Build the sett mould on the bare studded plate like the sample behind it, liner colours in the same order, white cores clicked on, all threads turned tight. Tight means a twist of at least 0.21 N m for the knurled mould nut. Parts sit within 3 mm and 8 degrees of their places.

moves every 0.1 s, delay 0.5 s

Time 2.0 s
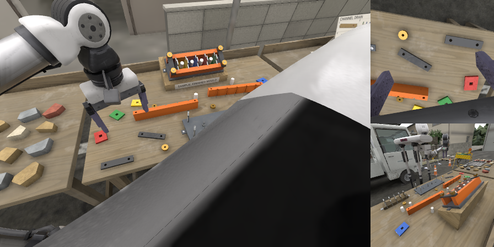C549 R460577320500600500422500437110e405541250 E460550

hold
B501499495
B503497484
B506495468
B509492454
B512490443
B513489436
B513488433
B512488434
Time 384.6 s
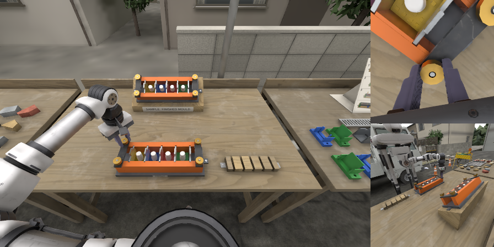C544 R437623346499600501425500434027e410573259 E500545

hold
hold
hold
hold
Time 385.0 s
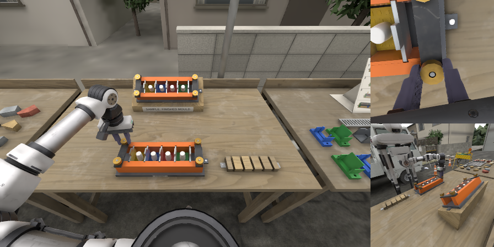C544 R437623346499600501400499505027e410575260 E500545

R500500500500496500500
R500500500500478500500
R500500500500459500500
R500500500500450500500
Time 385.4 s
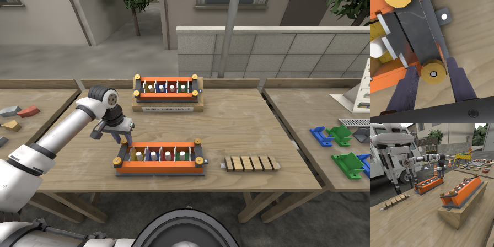C544 R437623346499600501401499514038e410576260 E500545

R500500501500448500500
R500500501500448500500
R500501500500448500500
R500500500501448500500
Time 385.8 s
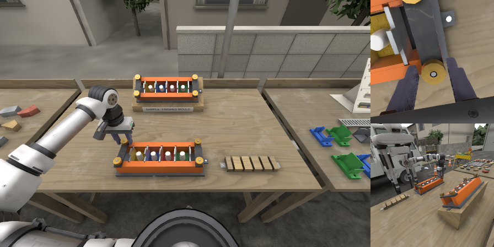C544 R437623346499600500402499483038e410575260 E500545

R500500501501448500500
R500500501500448500500
R500500501500448500500e500498500
R500500500500448500500
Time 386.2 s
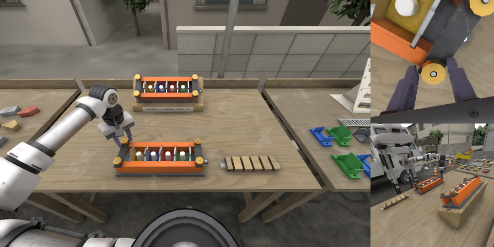C544 R437623347499600500442500418038e410573260 E500545

R500500500500448500500
R500500500500448501500
R499500500500448501500
R499500500501448500500
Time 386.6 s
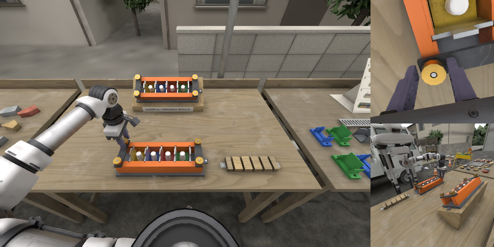C544 R437623347500600500516500401038e410571260 E500545

R499500500501448500500
R500500500500448500500
R500500500500448500500e500498499
R499500500500448500500
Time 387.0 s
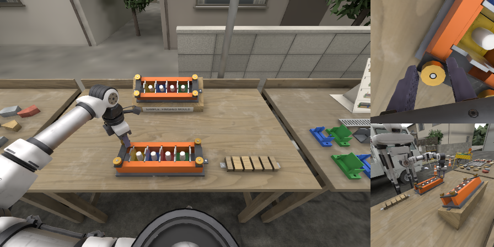C544 R437623347499600499581500441038e411569260 E500545

R499500500500448501500
R500500500500448501500
R500500499501448500500
R500499499501448500500
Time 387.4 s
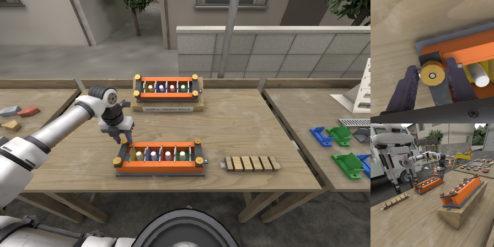C544 R437623347500600500599500515038e411567260 E500545

R500500499500448500500
R500500499500448500500
R500500500500448500500
R501500500500448500500
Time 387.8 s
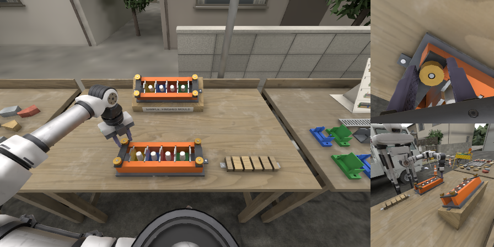C544 R437623347500600500559500581038e411564259 E500545

R501500500500451501485e501494499
R500500500500468500500
R500500500500487500500
R500500500500496500500
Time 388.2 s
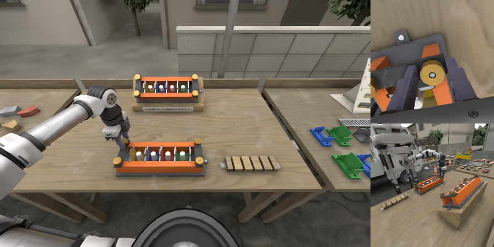C544 R437623346500600500485500599038e412560259 E500545

hold
hold
R500500500500501500495
hold
